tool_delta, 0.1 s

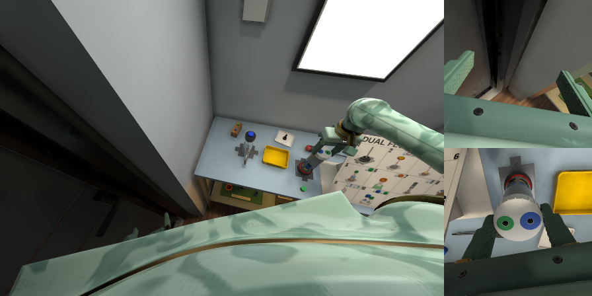R 403 504 303, 0 100 -1, -99 0 11, 58. L -275 648 62, -36 61 70, 89 0 45, 110. Base. Camera 671, 0 84 54, 100 0 0

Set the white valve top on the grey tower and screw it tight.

R500500501500500521491 L500500500 B500500500
